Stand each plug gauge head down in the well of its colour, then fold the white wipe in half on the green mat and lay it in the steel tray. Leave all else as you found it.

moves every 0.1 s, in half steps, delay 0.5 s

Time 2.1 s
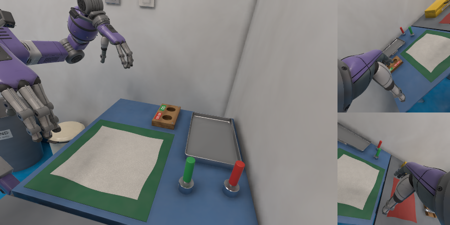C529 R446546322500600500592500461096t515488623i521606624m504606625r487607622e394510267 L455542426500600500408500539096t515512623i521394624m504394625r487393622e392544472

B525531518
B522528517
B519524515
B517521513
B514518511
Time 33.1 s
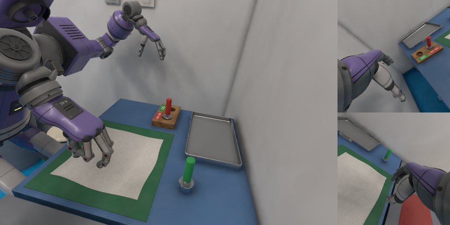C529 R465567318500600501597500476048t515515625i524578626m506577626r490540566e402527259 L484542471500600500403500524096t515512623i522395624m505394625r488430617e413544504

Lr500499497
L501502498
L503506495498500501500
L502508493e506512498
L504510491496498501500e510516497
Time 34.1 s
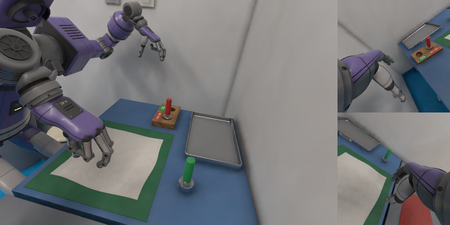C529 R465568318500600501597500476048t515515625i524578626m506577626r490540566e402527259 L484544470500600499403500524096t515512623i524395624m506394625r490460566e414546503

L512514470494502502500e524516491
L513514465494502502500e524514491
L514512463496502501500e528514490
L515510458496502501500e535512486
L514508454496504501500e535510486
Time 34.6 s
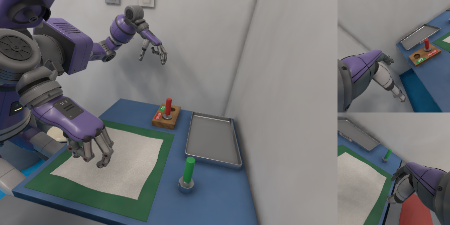C529 R465567318500600500597500476048t515515625i524578626m506577626r490540566e402527259 L487547465498600494403499523096t515512623i524395624m506394625r490460566e418550502

L514506454498504501500e535506486
L512504455500504500500e535504486
L512500453500506500500e535500486
L511498451502506499500e537498485
L510498454501504498500e535496484
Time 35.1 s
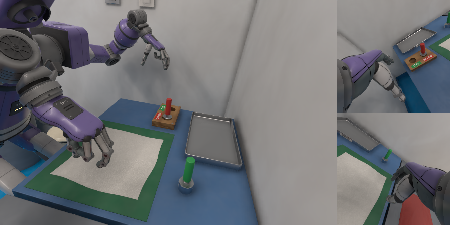C529 R465567318500600500597500476048t515515625i524578626m506577626r490540566e402527259 L490550454496599490403498525096t515512623i524395624m506394625r490460566e426553499

L508496456503504497500e533492484
L507494459503504497500
L506492463503504497500
L503494466505504496500e526486488
L502494470505504496500e519480493
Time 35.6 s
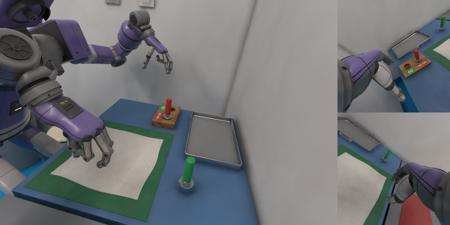C529 R465568318500600500597500476048t515515625i524578626m506577626r490540566e402527259 L493551442495600491405498530096t515512623i524395624m506394625r490460566e436552495

L504494476505502496500e517482493
L503494480e514484492
L501494483504502499500e513488494
L501496487504502499500e509488495
L500498492e507494496
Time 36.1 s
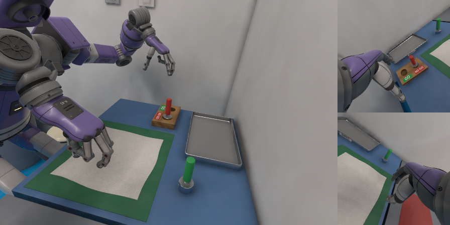C529 R465568318500600500597500476048t515515625i524578626m506577626r490540566e402527259 L495549432498600496406499533096t515512623i524395624m506394625r490460566e443548492

L500498494501500498500e502494499
hold
hold
hold
L501500498i500502501
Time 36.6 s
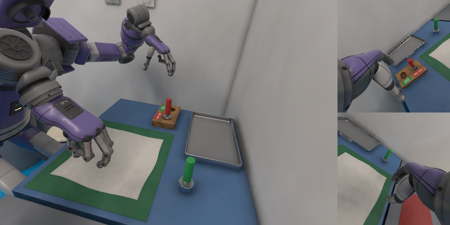C529 R465567318500600500597500476048t515515625i524578626m506577626r490540566e402527259 L495548428499600500406499534096t515512623i524395624m506394625r490460566e446545490

L506504477t500494501i500509501m500506500
L512508453t500489501i500514501m500512500
L520512426t500488501i500512500m500512500e557502451
L524514408t500487500i500510499m500512500e561492443
L525516399t500487500i500511500m500512500e564492432
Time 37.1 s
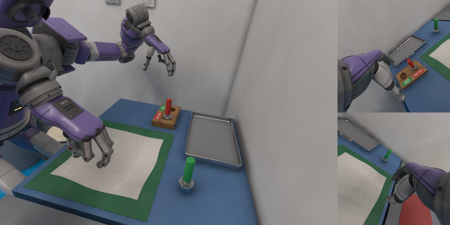C529 R465567318500600501597500476048t515515625i524578626m506577626r490540566e402527259 L495548427500600500406500534096t515512623i524395624m506394625r490460566e447544490

L527518397t500487500i500512500m500512500e563502422
L528518394t500494500i500506500m500511500e556496420
L528518394t500496500i500505500m500505500e547488424
L528516394t500497500i500502500m500504500e543490417
L527518397498500501500t500496500e537500412
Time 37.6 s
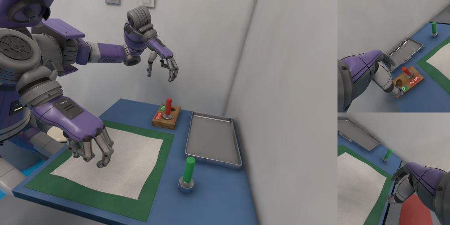C529 R465567318500600500597500476048t515515625i524578626m506577626r490540566e402527259 L499550412500600500406500534075t515499624i524410625m506407625r490460566e458545480

L527518397i500502500m500503500
L528518394t501489499i499506500m500507499r500500498
L526518395t500499500i500499500m501500500r500500501
L526518395i500498500m500498500r500500501
L528518394r500500501
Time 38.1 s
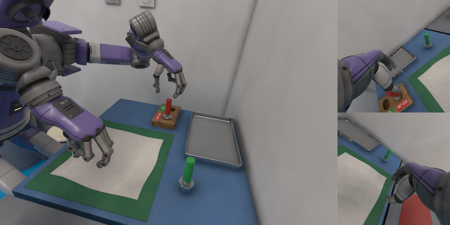C529 R465567318500600500597500476048t515515625i524578626m506577626r490540566e402527259 L507555384500600501406500534051t515487624i524422625m506420625r490460566e473543458

L529518396
L529518398e495486408
L526518401e489484410
L523514419
L515512444
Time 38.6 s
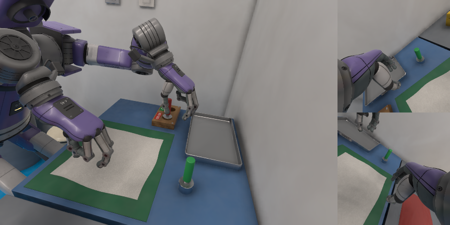C529 R465567318500600500597500476048t515515625i524578626m506577626r490540566e402527259 L515560353499600500406499534045t515483624i524423625m506423625r490460566e479543427

L511506466
L507504479
L504502491
hold
hold
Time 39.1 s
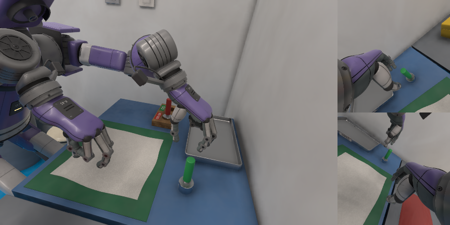C529 R465567318500600500597500476048t515515625i524578626m506577626r490540566e402527259 L521564329499600501406499534047t515484624i524422625m506422625r490460566e476539405

hold
L500516500t500494500i500505500m500505500
L500536500
L500554500i500505500m500505500
L502560499t500496500i500505500m500505500
L500552500t500496500i500505500m500505500
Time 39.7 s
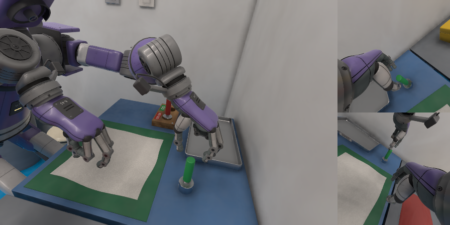C529 R465567318500600500597500476048t515515625i524578626m506577626r490540566e402527259 L522565325500600500406500534047t515484624i524422625m506422625r490460566e476539402

L500538500i500505500m500505500
L500520500t500496500i500505500m500505500
L500506500t500496500i500505500m500505500
Lt500496500i500505500m500505500
Lt500496500i500505500m500505500
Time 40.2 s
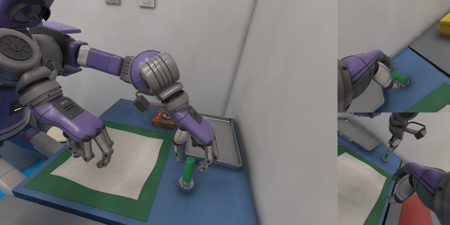C529 R465567318500600501597500476048t515515625i524578626m506577626r490540566e402527259 L522575325499600500406500534035t515478624i524428625m506428625r490460566e475545403

Lt500495500i500505500m500505500
Lt499500500i500505500m500505500
Li500501500m500505500
Lt500492498i499504499m500503499r500500499
Lt502483495i499506497m500504497r500500497
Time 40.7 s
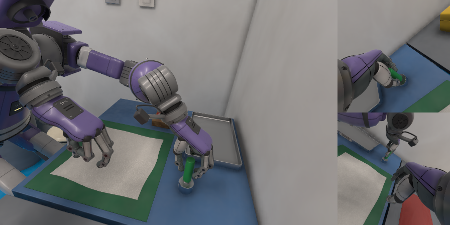C529 R465567318500600501597500476048t515515625i524578626m506577626r490540566e402527259 L522580325500600500406500534021t515472624i524436625m506436625r490460566e475548404

Lt502480494i499508497m500505496
Lm500506496r500500497
Li498509498m500508497r500500497
Li498509497
Lt502482495r500500497
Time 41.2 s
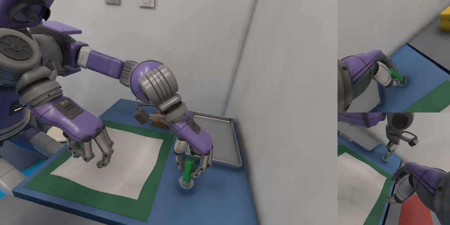C529 R465567318500600501597500476048t515515625i524578626m506577626r490540566e402527259 L522580325500600500406500534016t515472625i524440626m506441626r490460566e475548404

Lt502481494i498510496r500500497
Lm499508496
Lr500499497
Lt502480494m499509496
hold
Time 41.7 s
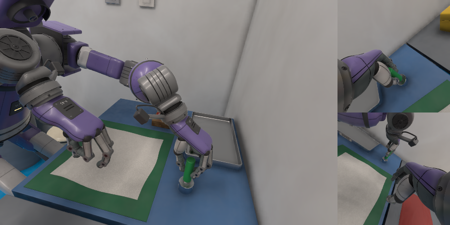C529 R465567318500600501597500476048t515515625i524578626m506577626r490540566e402527259 L522580325500600500406500534014t515469624i524440626m506440625r490460561e475548404

L500500500r500499499
L500496500
L500476500e504478499
L501452502
L501430510
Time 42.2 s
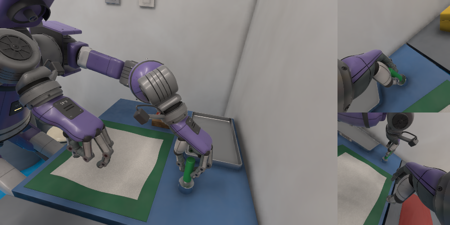C529 R465567318500600501597500476048t515515625i524578626m506577626r490540566e402527259 L522580325500600500406500534013t515469624i524440625m505441625r490459557e475548404

L501420525
L503436553
L505464582
L508484600
L508494608e510512599
L507498610e502512603
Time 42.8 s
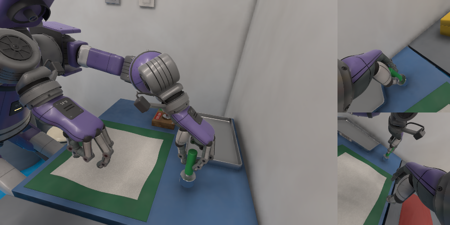C529 R465567318500600501597500476048t515515625i524578626m506577626r490540566e402527259 L522570326500600500406500534013t515469625i524440625m505441625r490458556e476541405

L506498609e496512597
L507500610e490512596
L508500610e483508594
L508498610e478506591
L506496609e473506587
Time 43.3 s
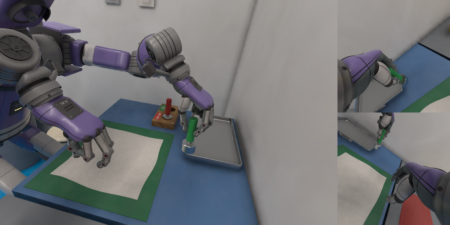C529 R465567318500600501597500476048t515515625i524578626m506577626r490540566e402527259 L524563347500600500406500534013t515468625i524440625m505441625r490458556e479542423

L506498609e468504584
L507498610e461500584
L500500608e457500581
L488498610e449498583
L470498600e444492580
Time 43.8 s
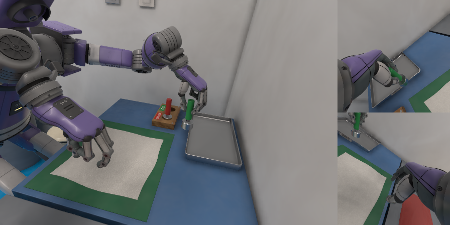C529 R465567318500600501597500476048t515515625i524578626m506577626r490540566e402527259 L526563376500600499406500534013t515468625i524440625m505441625r490458556e476545449

L455498592
L451504576
L455514561
L471526537
L485534521
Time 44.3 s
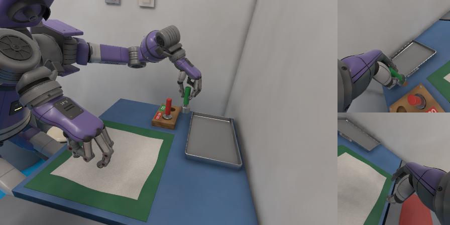C529 R465568318500600501597500476048t515515625i524578626m506577626r490540566e402527259 L526563406500600500406500534013t515468625i524440625m505441625r490458556e465546472

L494532508
L499520502
hold
L500500500
hold
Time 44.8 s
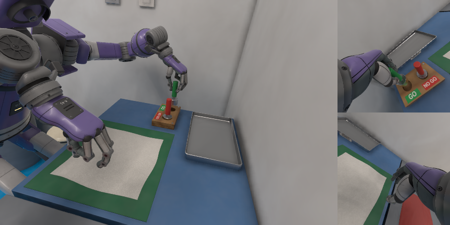C529 R465567318500600501597500476048t515515625i524578626m506577626r490540566e402527259 L514567425500600500406500534013t515468625i524440625m505441625r490458556e447544490

hold
L500500500
L498504499
L496508499
L498510501
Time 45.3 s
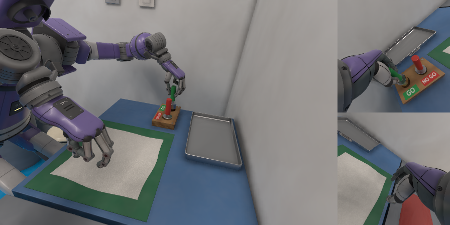C529 R465567318500600501597500476048t515515625i524578626m506577626r490540566e402527259 L514571425500600500406500534013t515468625i524440625m505441625r490458556e446544490

L500510500
L500510500
L498510501
L498508501
L500510500
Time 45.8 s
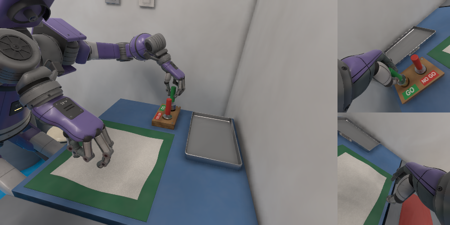C529 R465567318500600501597500476048t515515625i524578626m506577626r490540566e402527259 L514572425500600500406500534013t515468625i524440625m505441625r490458556e446545491

L500510500
L500510500
L500508500
L500510500
L500510500
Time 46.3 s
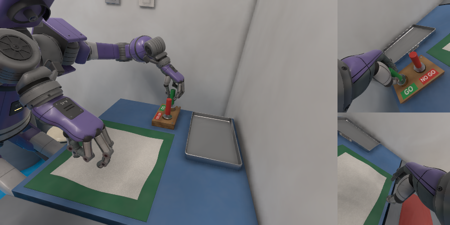C529 R465567318500600501597500476048t515515625i524578626m506577626r490540566e402527259 L513576425500600500406500534013t515468625i524440625m505441625r490458556e445545491

L500498500
hold
hold
hold
hold
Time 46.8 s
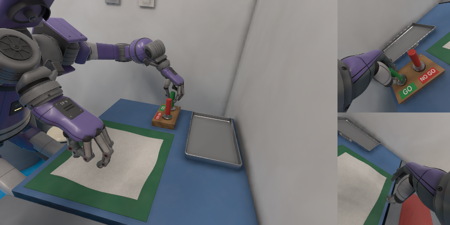C529 R465567318500600501597500476048t515515625i524578626m506577626r490540566e402527259 L514578425500600500406500534013t515468625i524440625m505441625r490458556e444546491

hold
L500498500t501483494m500507497r500499500
Lt501492498i499505499m500503499
Lt500501500i500499500m500499500r500501500
Lr500501500
Lt500501500i500498500m500498500
Lt500502500i500498500m500498500
Lt500503500i500496500m500496500
Lt500509500i500491500m500491500r500501504
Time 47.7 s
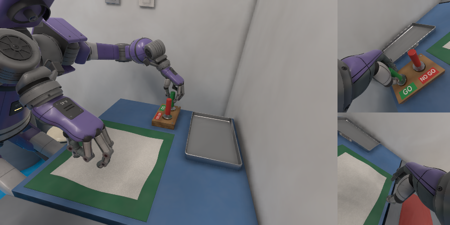C529 R465567318500600501597500476048t515515625i524578626m506577626r490540566e402527259 L514578425500600500406500534015t515470625i524439626m505440625r490457556e445546491

Lt500512500i500487500m501486500r500501505
Li500489500m501488500r500500507
Lr500501506
hold
Li500499500m500499500r500501503
L500496500
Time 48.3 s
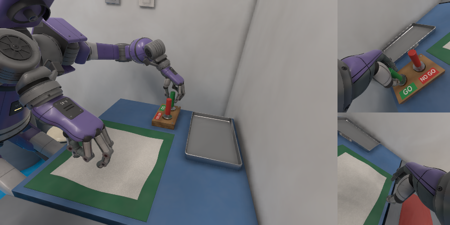C529 R465567318500600501597500476048t515515625i524578626m506577626r490540566e402527259 L514578425500600500406500534029t515476625i524432626m505433625r490459558e445546491

L498480501
L500458500
L500436500
L500426500
L500436500
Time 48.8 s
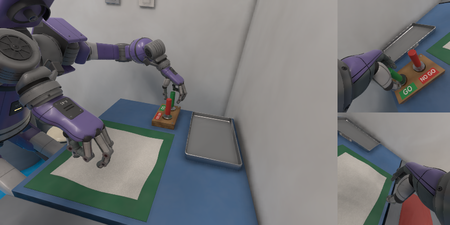C529 R465567318500600501597500476048t515515625i524578626m506577626r490540566e402527259 L514578425500600500406500534046t515484625i524423626m506423625r490460566e445546491

L500454500
L500474500
L500490500
hold
hold
